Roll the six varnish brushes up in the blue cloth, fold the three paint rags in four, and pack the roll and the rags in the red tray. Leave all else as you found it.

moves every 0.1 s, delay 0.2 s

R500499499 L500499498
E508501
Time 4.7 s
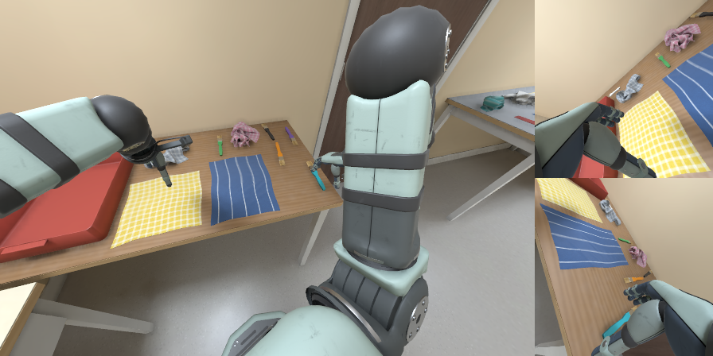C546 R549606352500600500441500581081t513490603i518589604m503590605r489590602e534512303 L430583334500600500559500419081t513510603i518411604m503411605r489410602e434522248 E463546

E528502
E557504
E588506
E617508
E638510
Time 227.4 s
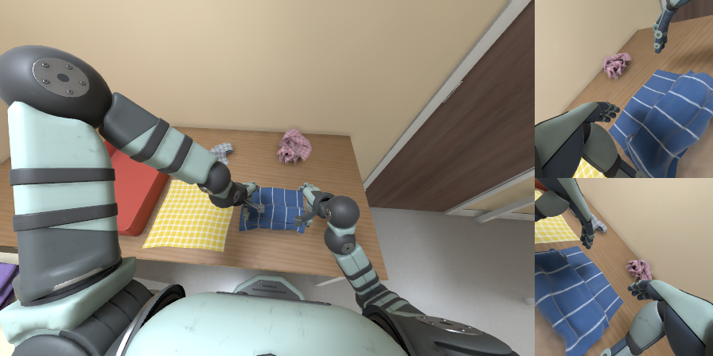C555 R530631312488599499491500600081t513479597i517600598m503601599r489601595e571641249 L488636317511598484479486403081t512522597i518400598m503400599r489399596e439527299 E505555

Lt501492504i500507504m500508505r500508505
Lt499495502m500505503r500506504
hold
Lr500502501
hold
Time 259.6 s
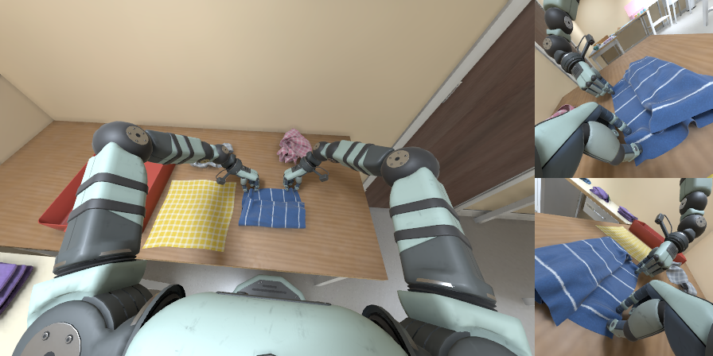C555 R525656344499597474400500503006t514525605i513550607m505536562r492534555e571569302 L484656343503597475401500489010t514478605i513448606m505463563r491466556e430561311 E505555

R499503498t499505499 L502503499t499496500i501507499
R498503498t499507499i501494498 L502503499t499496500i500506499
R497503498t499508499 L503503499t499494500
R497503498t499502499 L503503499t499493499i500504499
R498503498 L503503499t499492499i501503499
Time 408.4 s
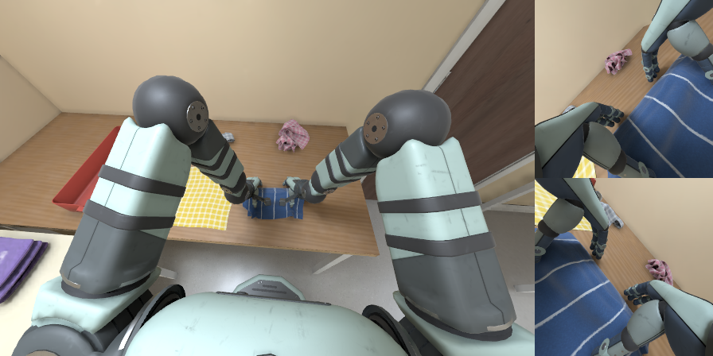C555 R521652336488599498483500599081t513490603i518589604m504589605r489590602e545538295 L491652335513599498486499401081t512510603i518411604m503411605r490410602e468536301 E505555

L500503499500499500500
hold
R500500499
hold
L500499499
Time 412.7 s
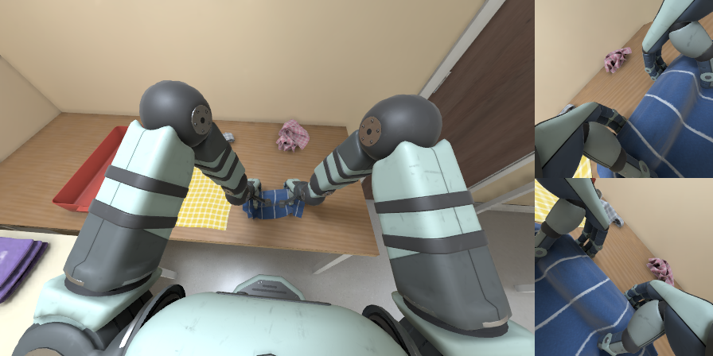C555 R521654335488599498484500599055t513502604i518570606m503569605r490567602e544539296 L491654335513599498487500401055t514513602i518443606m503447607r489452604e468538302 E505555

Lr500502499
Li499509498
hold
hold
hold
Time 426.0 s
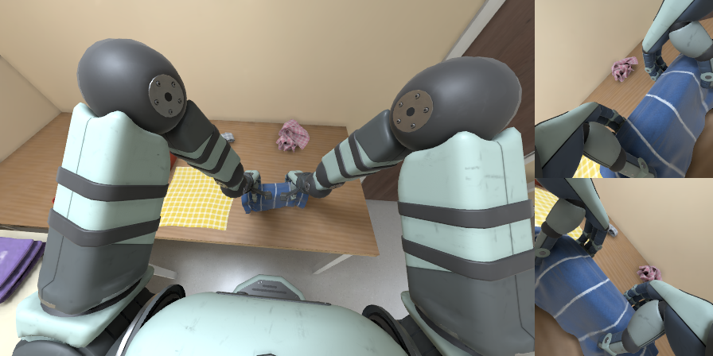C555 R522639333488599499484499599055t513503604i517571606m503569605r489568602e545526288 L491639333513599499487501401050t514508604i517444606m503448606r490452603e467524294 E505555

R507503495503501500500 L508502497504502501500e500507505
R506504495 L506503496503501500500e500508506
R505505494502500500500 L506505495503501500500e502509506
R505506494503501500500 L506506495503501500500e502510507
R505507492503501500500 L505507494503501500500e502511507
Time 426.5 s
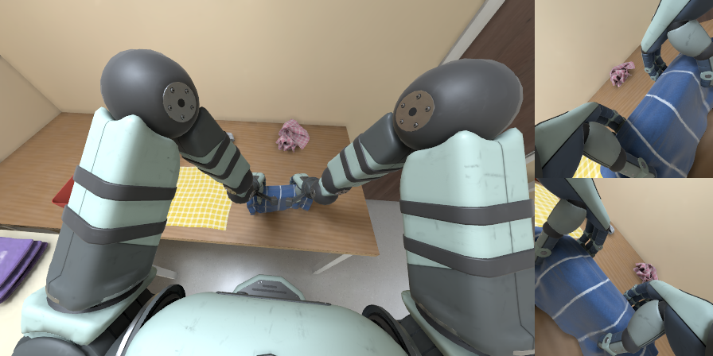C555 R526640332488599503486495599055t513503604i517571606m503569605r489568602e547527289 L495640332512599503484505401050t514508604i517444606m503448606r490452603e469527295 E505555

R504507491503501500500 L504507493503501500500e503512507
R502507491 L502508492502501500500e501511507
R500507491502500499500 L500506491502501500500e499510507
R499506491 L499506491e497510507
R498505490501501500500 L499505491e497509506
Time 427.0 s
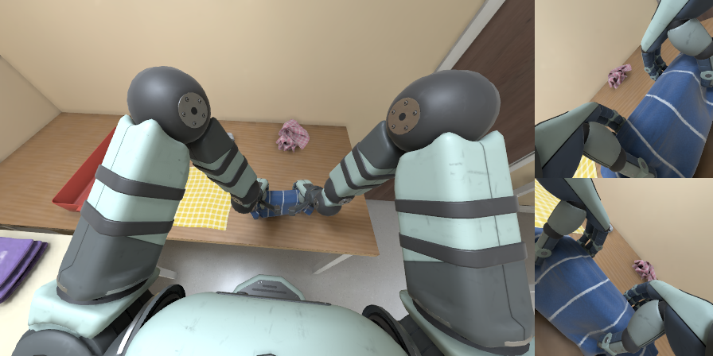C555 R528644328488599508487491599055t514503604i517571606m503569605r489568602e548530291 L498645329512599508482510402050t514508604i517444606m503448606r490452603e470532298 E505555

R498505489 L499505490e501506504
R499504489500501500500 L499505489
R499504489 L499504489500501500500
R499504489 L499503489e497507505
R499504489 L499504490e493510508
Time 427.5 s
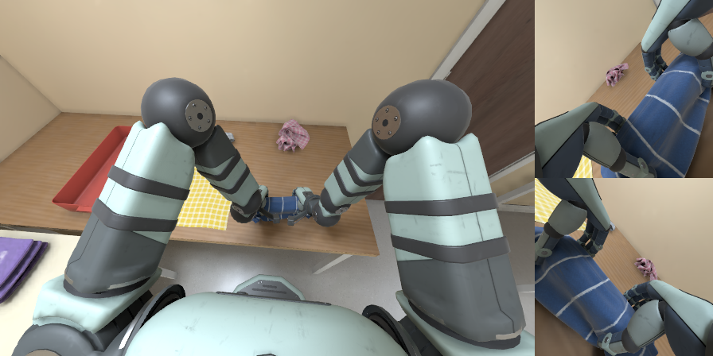C555 R528648323489599509488490599055t514503604i517571606m503569605r489568602e545533293 L497648325512599509482511402049t514508604i517444606m503448606r490452603e471537301 E505555

R499503490499501500500e506505503 L499504491499500500500e494508506
R499503491498501500500e511504504 L499503491
R500503491498500500500e510504503 L499502491499500500500
R500502491 L500502491498500500500
R499502492499500500500 L499503491
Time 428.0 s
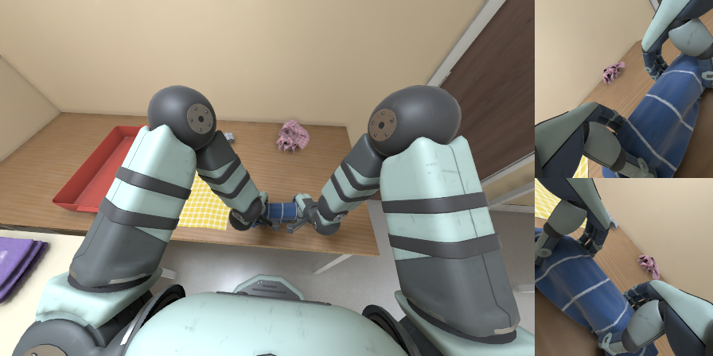C555 R528650318489599508489491599055t514503604i517571606m503569605r489568602e546536294 L497650320512599507481509402049t514508604i517444606m503448606r490452603e470540303 E505555

R499502493498500500500 L498503491498500500500
R499502493498500500500 L499503492
R500502493498500500500 L500502493498500500500
R499502493498500500500 L500502493
R499501494498500500500 L499501494499500500500
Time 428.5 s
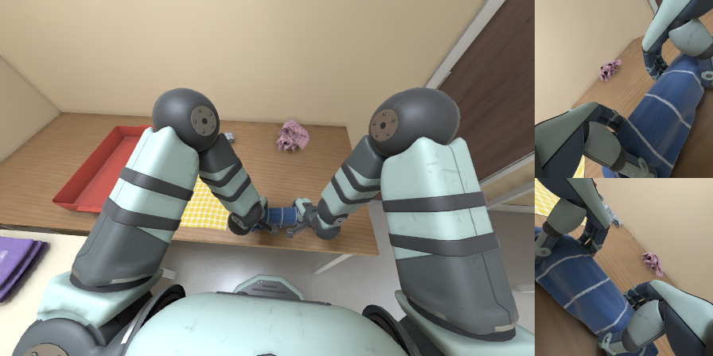C555 R527652314489599504489494599055t514503604i518571606m503569605r489568602e547537295 L497652316512599504481506402049t514508604i517444606m503448606r490452603e471541303 E505555

R499501495 L499501494498501500500
R499501496499500500500 L500501495
R499501496498500500500 L499502495499500500500
R500500495 L500502495499500500500
R500500496499500500500 L500501495499500500500
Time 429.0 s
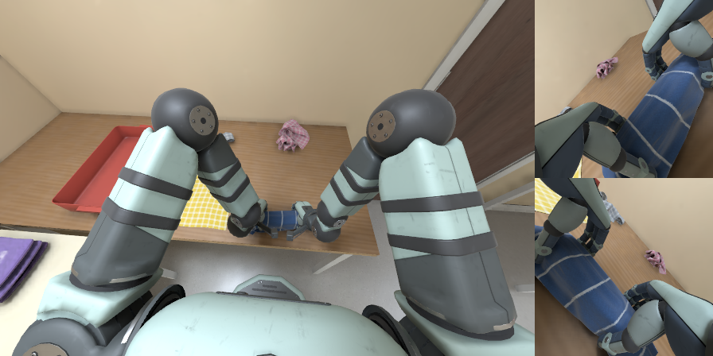C555 R527653311489599501489498599055t514503604i517571606m503569605r489568602e546537295 L496653313512599500481502402050t514508604i517444606m503448606r490452603e470541303 E505555

R500501497499500500500
hold
R499500499
hold
hold
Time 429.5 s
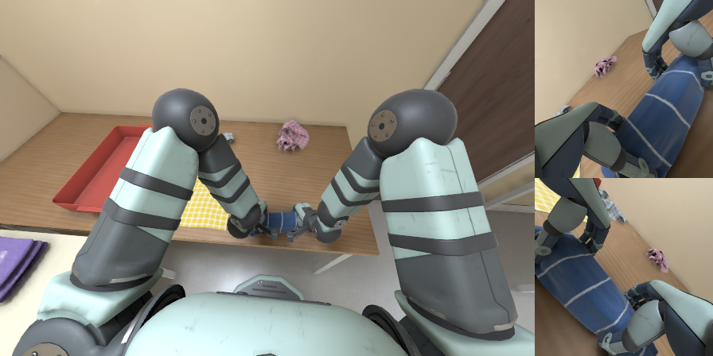C555 R527653310489599499489500599055t514503604i518571606m503569605r489568602e546537295 L496653312512599498481501402050t515509604i517444606m503448606r490452603e470541303 E505555

L500501499500500500500
hold
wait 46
Rt499510501i500498500m501496500r500501500 L500501498t498487503i500503500m500500499r500498500
R500500498t499499502i500507501m501507501r500509501 Lt498494502i500488502m500486502r499481503
Rt499489500i500514500m500516500r500519500 L500501498t498500500i500475500m500468500r498468501
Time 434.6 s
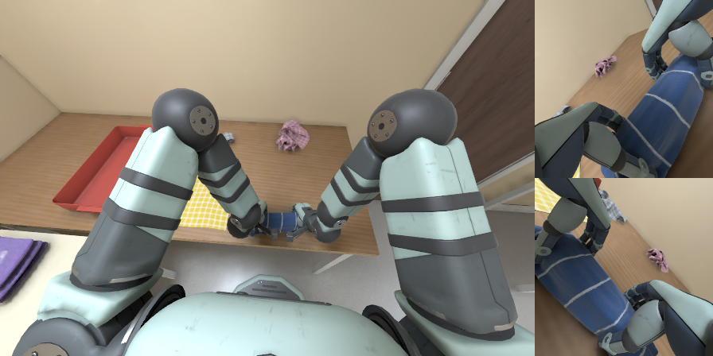C555 R527653310489599499489500599055t514503604i517571606m503570605r489568602e546537295 L496653312512599498481501402051t514509604i517444606m503448606r490452603e470541303 E505555

R500500498t500486498i500515498m500518499 L500500498t499503499i500473498m500472500r500468499
R499499498i500510498r500511499 Lt500505498i500478496m500479498r501478498
Rr500506499 Lt500503499i500489497m500489498r501487497
L500499498i500496499
R500499498
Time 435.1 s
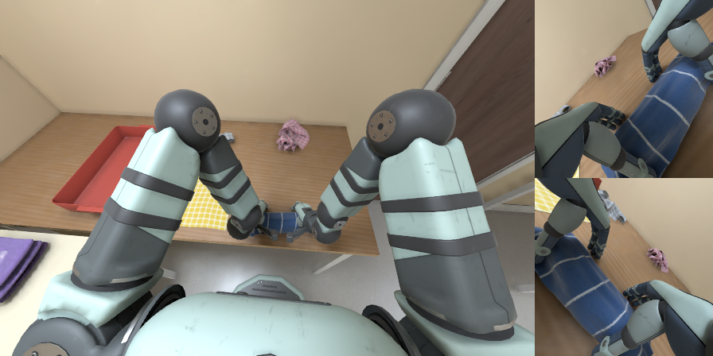C555 R527653309489599499489500599081t513491604i518588604m503588605r489588602e546537295 L496653311512599498481501402081t513509603i518413605m503415606r489415604e471542303 E505555

R500498499 L500498499
R500497499 L500497499
R500494499 L500494499
R500490499 L500491499
R500487499 L499487499
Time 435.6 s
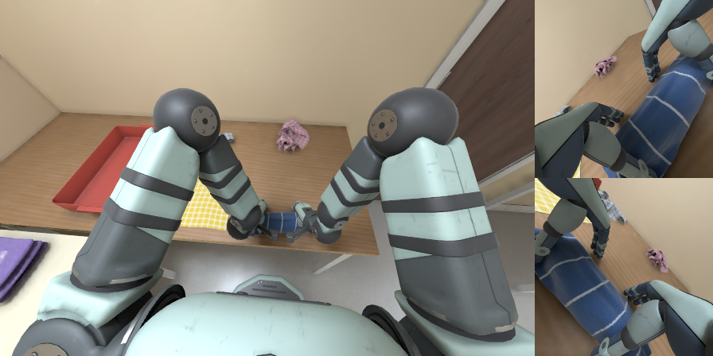C555 R527652309489599499489500599081t513489603i518589604m503589605r489590602e546536295 L496652311512599498481501402081t513511603i518411604m503411605r489410602e471541303 E505555

R500485500 L500484499
R500484501 L501483501
R500484503 L500484503
R500484507 L500484507
R500483512 L501483511
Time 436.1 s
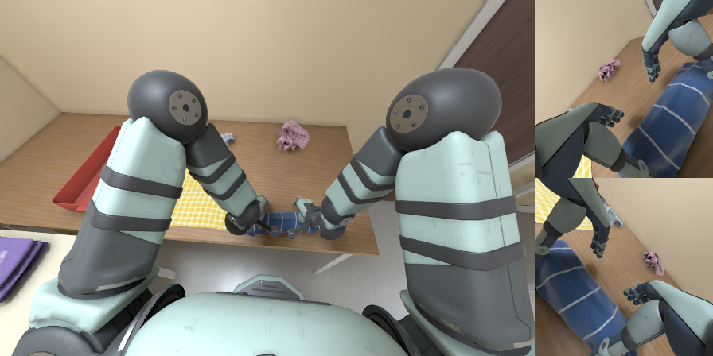C555 R527645310489599499489500599081t513489603i518589604m503589605r489590602e547529291 L496645312512599498481501402081t513511603i518411604m503411605r489410602e468534300 E505555

R500482515 L501483515
R501483516 L501483515
R501489510 L501489509
hold
hold
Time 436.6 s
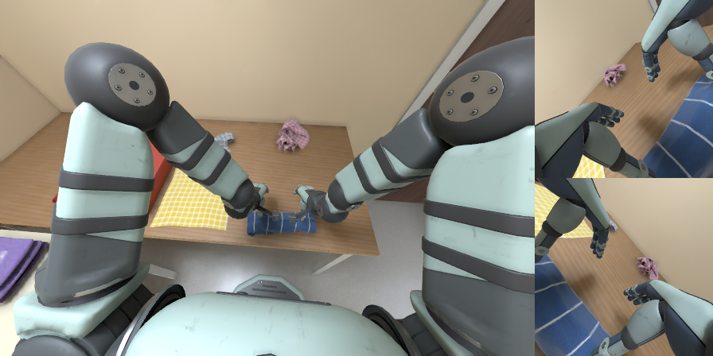C555 R528636317489599499489500599081t513489603i518589604m503589605r489590602e552521285 L497636319512599498481501402081t513511603i518411604m503411605r489410602e459526297 E505555

hold
hold
L499500499
hold
L499500499
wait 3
B500503500
B501511500
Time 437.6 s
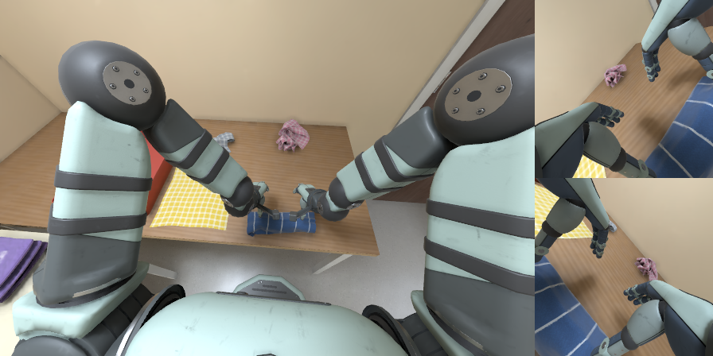C555 R528636317489599499489500599081t513489603i518589604m503589605r489590602e552520284 L497636319512599498481501402081t513511603i518411604m503411605r489410602e458526297 E505555

B502523500
L496500500 B503535499
B503545499
B504553500
R499499499500500500500 B505558500
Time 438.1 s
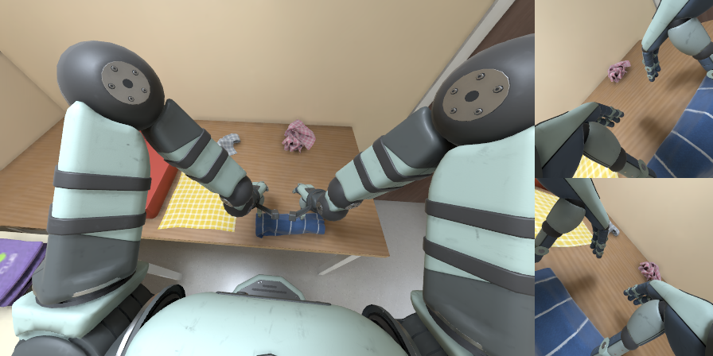C555 R526636317488599499489500599081t513489603i518589604m503589605r489590602e552520284 L495636319512599498481501402081t513511603i518411604m503411605r489410602e458526297 E505555

B505560499
B504560499
B504558499
B504553499
B504545500
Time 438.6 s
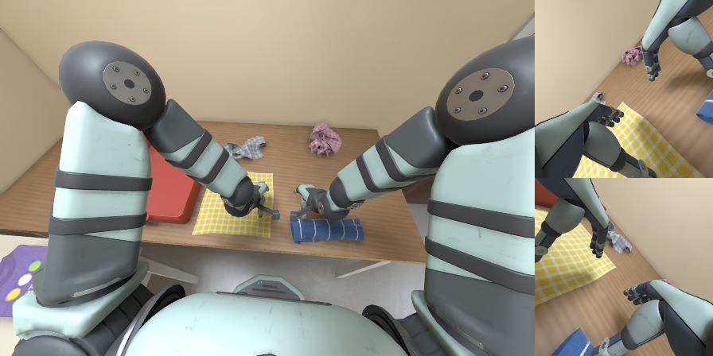C555 R528636317488599499489500599081t513489603i518589604m503589605r489590602e556520283 L497636319512599498481501402081t513511603i518411604m503411605r489410602e461526296 E505555

B503536500
R503500499 B502525500
B501513500
hold
hold
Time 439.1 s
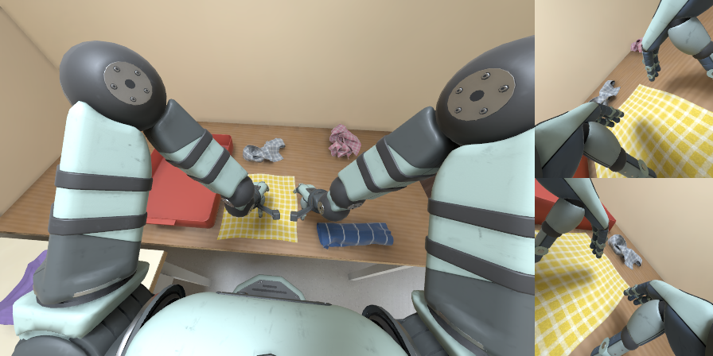C555 R529636317489599499489500599081t513489603i518589604m503589605r489590602e555520283 L497636319512599498481501402081t513511603i518411604m503411605r489410602e461526296 E505555

hold
hold
hold
hold
hold
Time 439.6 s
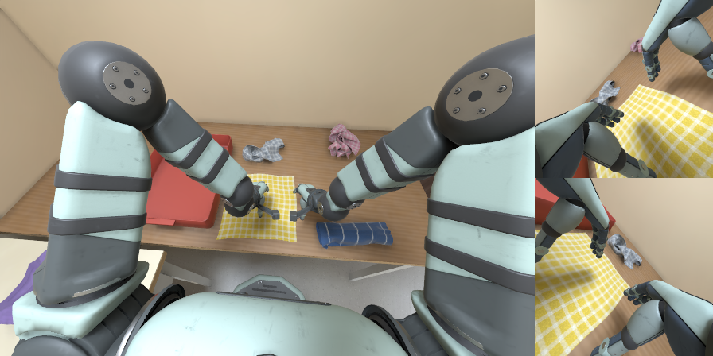C555 R528636317488599499489500599081t513489603i518589604m503589605r489590602e552520284 L496636319512599498481501402081t513511603i518411604m503411605r489410602e458526297 E505555

hold
hold
Rr500498501
Ri501500500m501500500r500481501
Ri502500500r501455488
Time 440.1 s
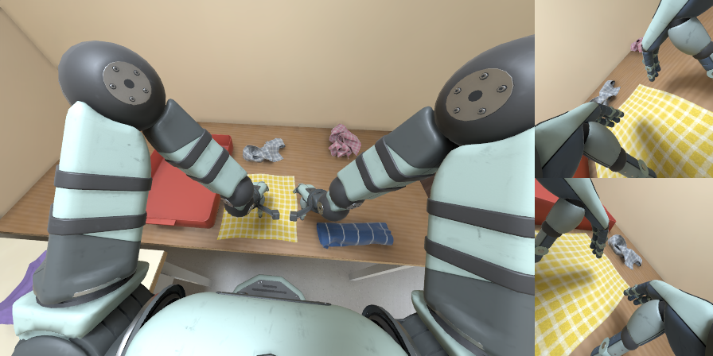C555 R528636317488599499489500599081t513489603i518589604m503589605r489590602e552520284 L496636319512599498481501402081t513511603i518411604m503411605r489410602e458526297 E505555

Rm502500500r502450467
Rr502466455
Rr502487466
hold
Rr500500495
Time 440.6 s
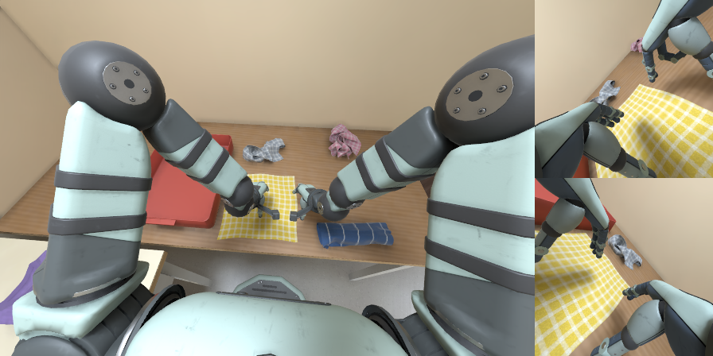C555 R528636317488599499489500599081t513489603i519587605m505589605r491534565e552520284 L497636319512599498481501402081t513511603i518411604m503411605r489410602e458526297 E505555

hold
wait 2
Li501500500r500511501
Li502500500m501500500r501536495
Lm502500500r502553472
Lr502542458
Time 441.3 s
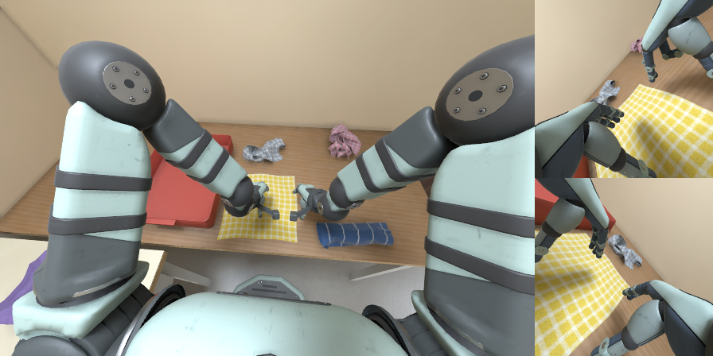C555 R528636317488599499489500599081t513489603i519587605m505589605r491534556e552520284 L497636319512599498481501402081t513511603i518411604m503411605r489417603e458526297 E505555

Lr502519463
Lr501504481
Lr500500492
Lr500500496
hold
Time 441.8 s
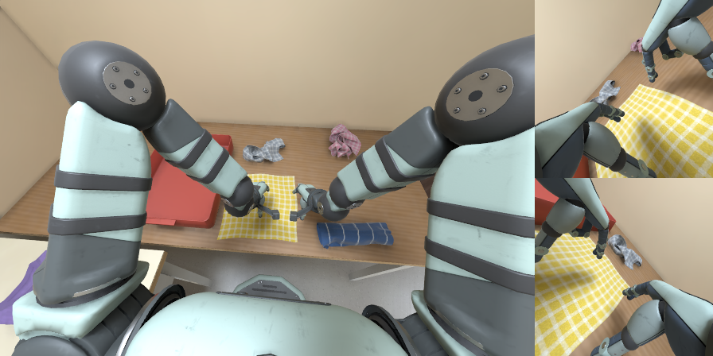C555 R528636317488599499489500599081t513489603i519587605m505589605r491534556e552520284 L497636319512599498481501402081t513510603i520411604m505411605r492467559e458526297 E505555

hold
R498499505501495499500t499508501i500497500m500497500 L497500497501505501500t500493501i500506501m500503500
R497499511501491499500t499511501i500494500m500493500 L494500495501510501500t500490501i500509501m500506500
R496500514501489498500t500513501i501492500m500490500 L494500494501513501500t500488501i500511501m500509500
R495500515501488498500t500512500i501492499m500489500 L494500494501514502500t500488500i500511500m500510500
R494499515501486498500t500511500i500492499m500489500 L493500494501514502500t500488500i500511500m500511500
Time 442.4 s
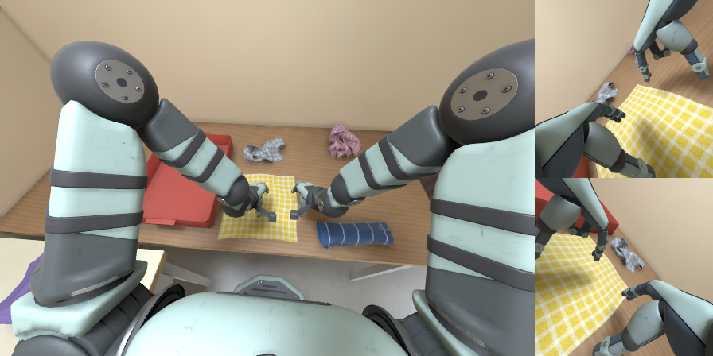C555 R527636320489599499482499598077t513496604i519584606m505586605r491534556e555521285 L495636319511599498474501404077t513505604i519417605m505413605r492467556e454526298 E505555

R493499516501486498500t500511500i500491500m500489500 L493501493501515502500t500488500i500511500m500511500
R492499516501486498500t500507500i500490500m500489500 L494501492502516503500t500493500i501510500m500511500
R491499516502485498500t500506500i500494500m500493500 L495501492502517503500t500494500i500505500m500511500
R490499516502484497500i500495500m500495500 L495502492501518502500i500504500m500505500
R489500516501484497500t500501500i500499500m500499500 L496503492501518502500t500501500i500501500m501500500
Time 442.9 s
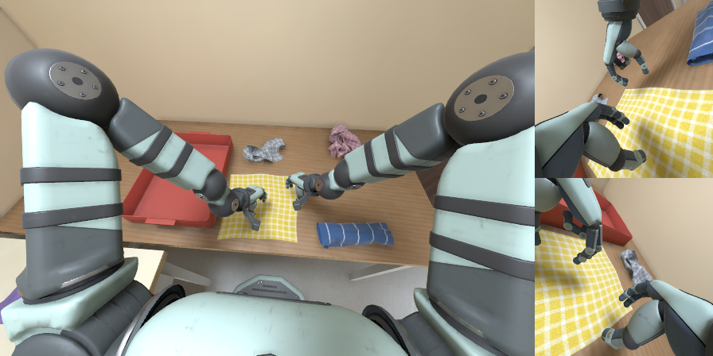C555 R524636329494600498458499591045t513512604i520569605m505569605r491534556e559524287 L492637315506600498448502415043t513488605i520433605m505430605r492467556e439528299 E505555

R487500516501484498500t500506499i500496500m500496499r500500499 L496503492502518503500t500495499i500504499m500502499r500500499
R487500516502484498500t500501500i500498500m500498500r501500500 L498503492502518503500t499500500i500501500m500502500
R487501515501483498500t500504500i500497500m500497500 L499503491501519502500t500497500i500502500m500502500
R487501514501482499500t501511498i499494499m500494499r500500498 L500503491501519501500t501490498i500505499m500505499r500499498
R485503514501482500500t500499500i500499500m500500501r499500500 L500504492500518500500t500500501i500499500m500501500r500500501
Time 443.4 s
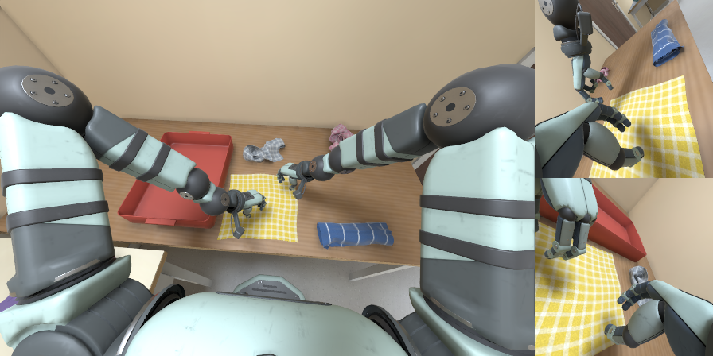C555 R518636338499600500432500573033t513518604i520564605m505563605r492534555e558529290 L490639311501600500422501437033t513483604i520438605m505436605r492467555e427533299 E505555

R484505513500483500500 L501505492500518500500t500503500r500500501
R483506512500483500500m500503501r500500501 L501505492500518500500m500498501
R483507512500483501500 L502505491500517500500
R482509511500484501500i500501500 L503506491500516500500
R482509510500485500500 L503506492500516501500
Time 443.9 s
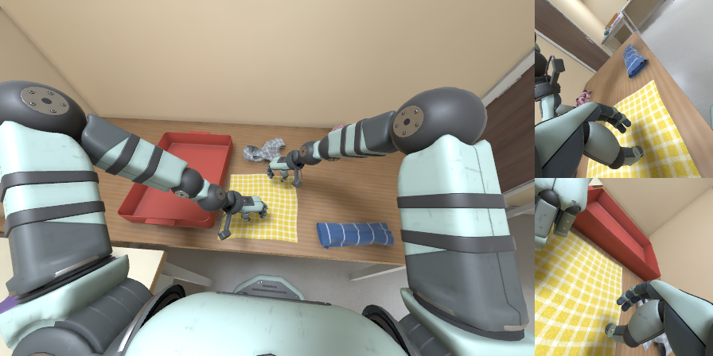C555 R509639347501600500412501547032t513518604i520562605m505562606r491534555e554538296 L490641307500600500405500468033t513483604i520438605m505438605r492466555e422537300 E505555

R483509509501485500500 L503506493500515500500
R483509509501486500500 L503506493500514500500
R484508507500487500500 L504506493500513500500
R485507506500489500500 L504505494501511500500
R492504503500493500500 L503502496500507500500
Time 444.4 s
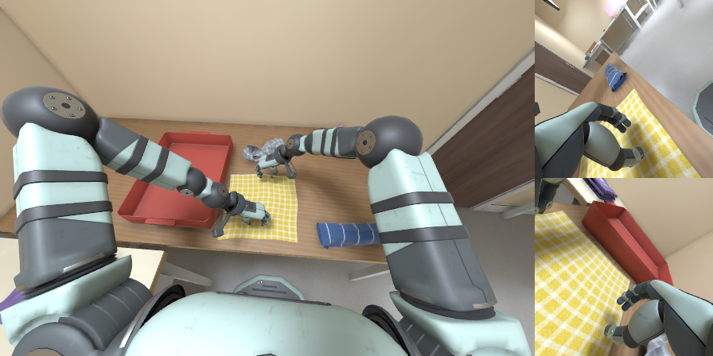C555 R499644353501600500402501519034t512517604i520563605m505562606r492534555e549552301 L491645303500600500400500497034t513484604i520437605m505438605r492466556e424540302 E505555

R498501500
L501500498
hold
hold
hold
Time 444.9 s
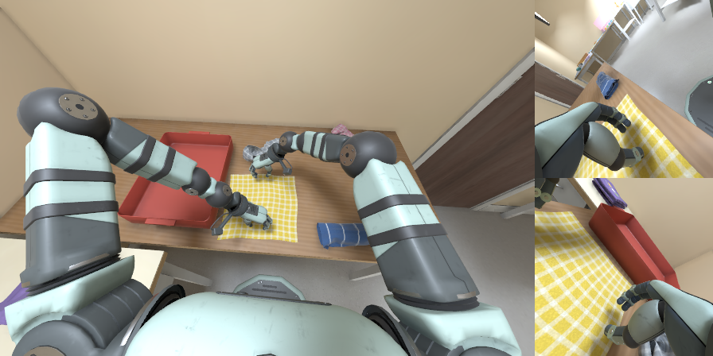C555 R495646355501600500400501507034t512517604i520563605m505562606r492534555e546560302 L492646302500600500400500508034t513484604i520437605m505438605r492466556e426541303 E505555

L501499500
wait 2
L501499499
R501499499
hold
R501501499 L501502499
R502505499 L501505499
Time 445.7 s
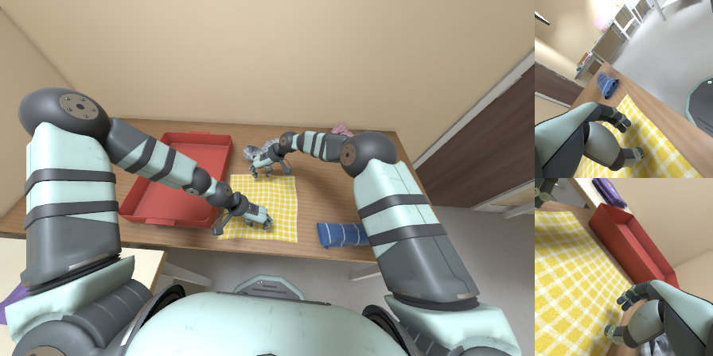C555 R495646355501600500400501508034t512517604i520563605m505562606r492534555e546560302 L492646302500600500400500508034t513484604i520437605m505438605r492466556e426541303 E505555

R502507500501500501500 L500508499501500500500
R502508500 L500509499
R502508500 L501509499
R502508500 L501508499e500510504
R501506500 L501506499e499508503
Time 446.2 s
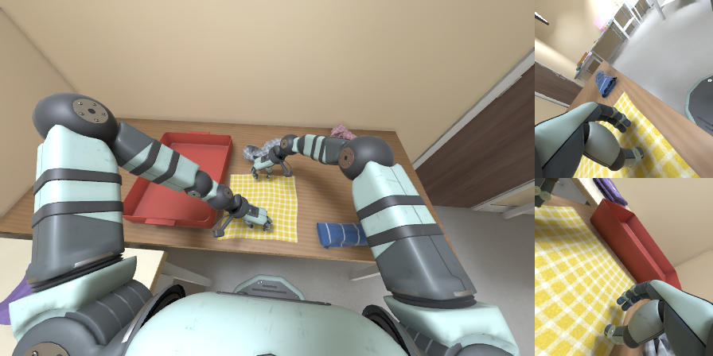C555 R496650355500600500400500508034t512517604i520563605m505562606r492534555e546563303 L492650302500600500400500508034t513484604i520437605m505438605r492466556e427544305 E505555

hold
hold
R501499498
hold
R501500499 L500501499
R500503499 L500503499
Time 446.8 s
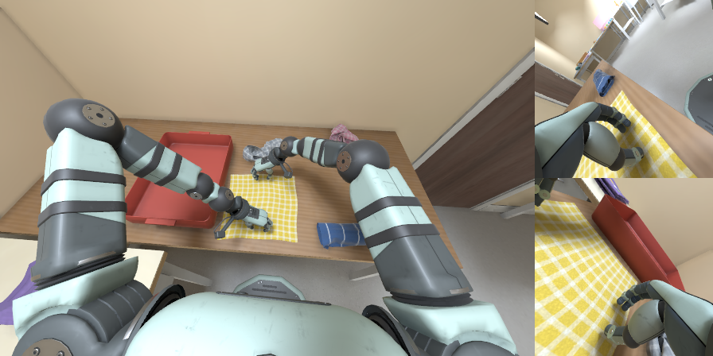C555 R496652356500600500400500508034t512517604i520563605m505562606r492534555e546565303 L492652302500600500400500508034t513484604i520437605m505438605r492466556e427547306 E505555

R500505498 L500505499
R500505498 L500505498500499501500
R500503499 L500504499
L501501499500500500500
hold
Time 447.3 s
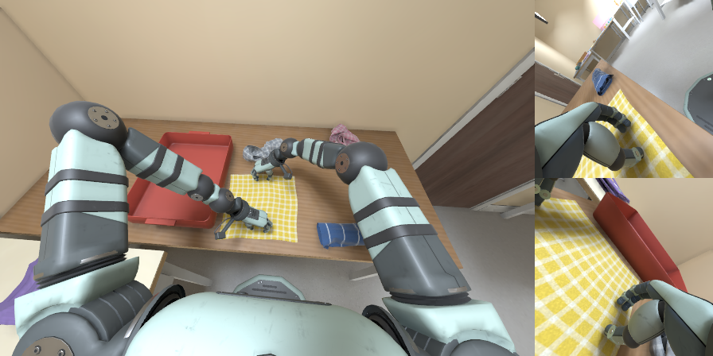C555 R496654356500600500400500508034t512517604i520563605m505562606r492534555e546567303 L492654302500600500400500507034t513484604i520437605m505438605r492466556e427548306 E505555

hold
L500500499
R501501498 L500501499
R501502498 L500502499
R500502498 L501502499
R500502499 L501502499
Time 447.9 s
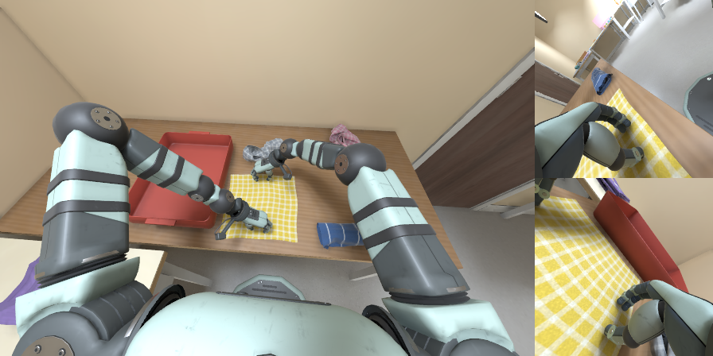C555 R496655356500600500400500508034t512517604i520563605m505562606r492534555e546568303 L492655302500600500400500507034t513484604i520437605m505438605r492466556e427549307 E505555

R501502499 L500503499
Rm500501500
R501503499
R501503499499501500500 Lt500499501
Rm500501500 Lm500498501
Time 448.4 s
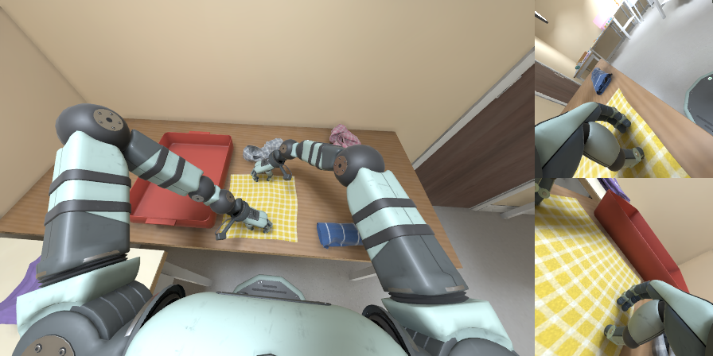C555 R496655356500600501400500507034t513516604i520563605m505562605r492534555e546569304 L492655302500600500400500507034t513485604i520438605m505438605r492466556e427550307 E505555

hold
Rt500499501 Lm500498500
Rm500501501 Li501499501
Rt500501500i500499500m500500501 Lt500497500i500500501m500501500
R501502498t500504500i500496500m500495500 L500502499t500494500i500504500m500505500
Rt500505500m500495500 Li500506500
Ri500495500m500495500 Lt500494500i500506500m500505500
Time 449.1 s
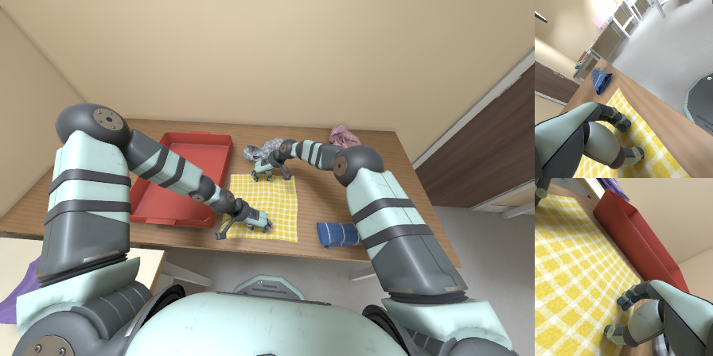C555 R496655357500600500400500508034t513516605i520562605m505562605r492534555e546569304 L492655302500600500400500507034t513484605i520438606m505437605r492466556e428549308 E505555

Rt500505500i500496500m500495500 L500502499t500493500i500506500m500505500
Rt500505500i500496500m500495500 Li500507499m500505500
Rt500506500i500495500m500495500 Lt500494499i500507499m500505500
Rt500506500m500495500 Lt500493499i500506500m500505500
R501502498t500506500i500495500m500495500 Lt500493499i500504500m500505500
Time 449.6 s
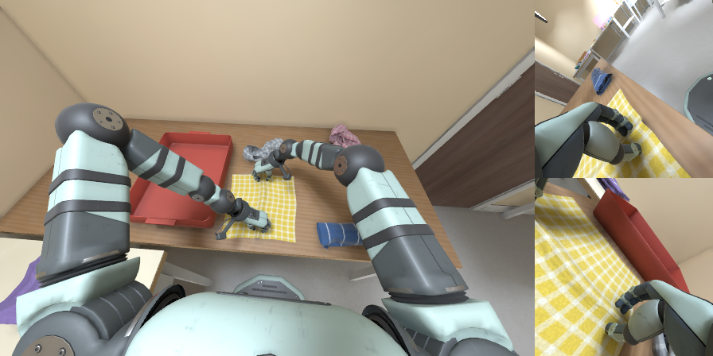C555 R496655356500600500400500508023t513520605i520556605m505555605r492534555e546569304 L492655302500600500400500507020t512478605i520446606m505445605r492466556e428549307 E505555

Rt500506500i500495500m500495500 Li500505500m500505500
Rt500507499i500495500m500495500 Lt500495500i500505500m500505500
R500502498t500507499i500495500m500495500 Lt500496500i500505500m500505500
Rt500507500i500495500m500494500 Lt500495500i500505500m500505500
Rt500505500i500495500m500495500 Lt500494500i500505499m500506500
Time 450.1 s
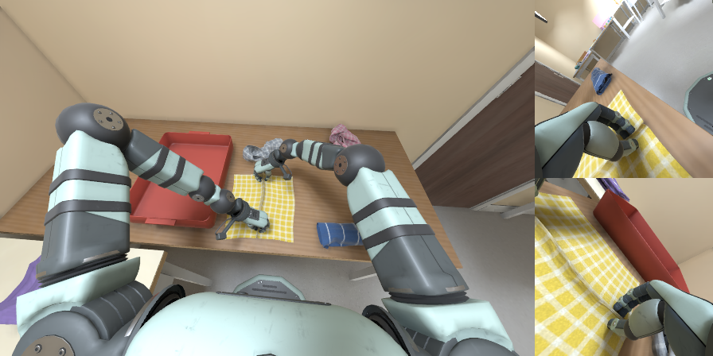C555 R496655356500600500400500508009t513527605i520549605m505548606r492534555e546569304 L492655302500600500400500507005t512470604i520454605m505453605r492466556e428549307 E505555

Rt500505500i500495500m500495500 Lt500494500i500506499m500506500
Rt500507500i500494499m500495500 Lt500496499i499504499m500503499
Rt500508499m500495499 Lt501487496i498507498m499506497r500500499
Rt500509497i499495498m499495498 Lt502478492i496510496m499510494r500500497
Rt501518493i497491496m498491495r500500498 Lt503473489i495512495m498513493
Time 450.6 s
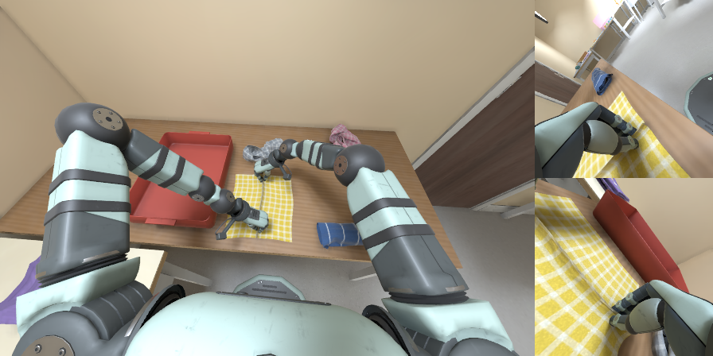C555 R495655356500600500400500508000t513531606i521543606m506542606r492534555e546569304 L493655302500600500400500507000t512470606i521458605m506457607r492466556e428549307 E505555

Rt502527490i495488495m498487493 L499503499
Rt502528489i495488495m499487493r500500497 Lr500500498
Lr500500498
Rr500500498 Lr500500498
R501502499i498487494r500500498 L499502498r500500498
